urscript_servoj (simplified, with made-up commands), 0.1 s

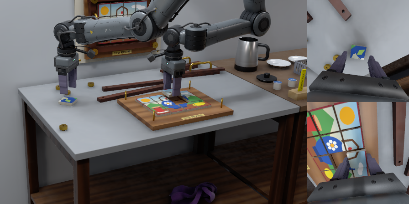R joints -12 15 -53 108 58 -89 126, 238 -85 48, 0 0 -100, 77 -64 0, 52. L joints 31 -11 -13 49 13 -82 9, 578 88 60, 0 0 -100, -9 100 0, 64. Torso joints 537. Base. Camera -310 1623 707, 32 -87 -37, -93 -35 3
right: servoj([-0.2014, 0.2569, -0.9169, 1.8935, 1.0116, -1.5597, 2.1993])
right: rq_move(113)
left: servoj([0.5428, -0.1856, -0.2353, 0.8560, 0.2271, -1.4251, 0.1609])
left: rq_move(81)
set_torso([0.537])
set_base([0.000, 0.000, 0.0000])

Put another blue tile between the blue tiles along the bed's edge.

right: servoj([-0.2010, 0.2588, -0.9181, 1.8954, 1.0113, -1.5615, 2.1990])
right: rq_move(140)
left: servoj([0.5869, -0.2004, -0.2000, 0.7239, 0.2168, -1.3346, 0.1829])
set_base([0.000, 0.000, -0.0002])
